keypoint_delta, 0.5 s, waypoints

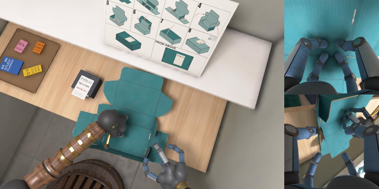R 70 965 -53, -39 68 62, -29 -73 62, 101, tips 0 -61 179, 60 0 179, 0 60 179, -60 0 179. L -141 1113 87, -1 100 0, -85 -1 -53, 38, tips 0 29 179, 29 -1 179, 0 -28 178, -29 0 179. Base. Camera 1134, 0 97 22, 100 0 0

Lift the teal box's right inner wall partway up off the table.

R401484531491494510493494496t500503500m500500500r500500500 L497514499497501498505500502t500499500i505503502m498495502r499499501 B500500500
